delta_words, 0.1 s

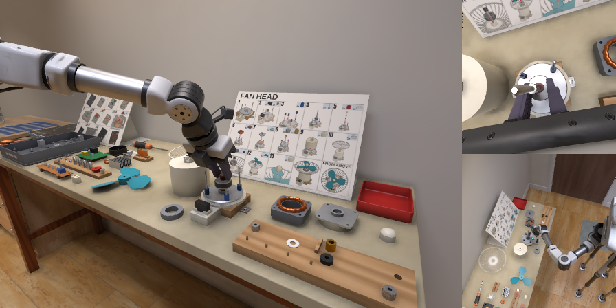R -28 250 590, 27 86 43, 84 0 -54, 25. Base. Camera 1140, -1 32 95, 100 3 0

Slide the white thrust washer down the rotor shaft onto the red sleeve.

R left 8 up 6 near 17 tipaway 0 B500500500
